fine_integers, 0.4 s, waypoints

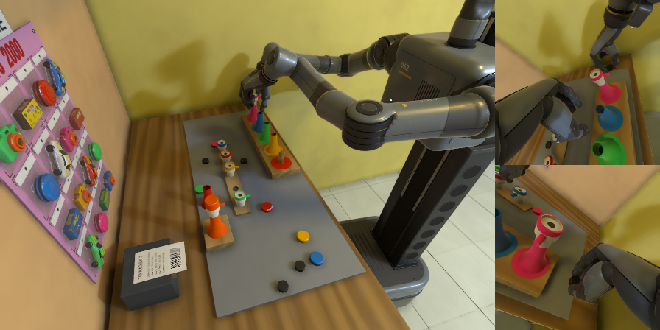R 528 -462 75, 0 1 -100, 100 -1 0, 16, tips 17 30 123, 25 62 124, 6 62 125, -13 40 63. L 540 -256 155, 1 -1 -100, -67 75 -2, 35, tips 16 -21 123, 26 -73 124, 6 -72 125, -13 -40 66. Base. Camera 701 616 626, -10 -75 -65, -99 16 -3
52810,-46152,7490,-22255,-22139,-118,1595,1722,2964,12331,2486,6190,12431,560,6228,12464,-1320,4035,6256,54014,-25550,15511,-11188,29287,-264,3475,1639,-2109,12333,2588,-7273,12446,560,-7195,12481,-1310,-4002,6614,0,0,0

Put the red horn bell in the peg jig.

53577,-42815,15662,-22238,-22122,-78,157,1680,3497,12258,2485,5977,12445,560,5831,12365,-1323,4034,5812,59318,-17418,15592,-12417,28829,-185,3469,1648,-2035,12334,2613,-7278,12445,560,-7183,12485,-1317,-4004,6655,-3,0,3
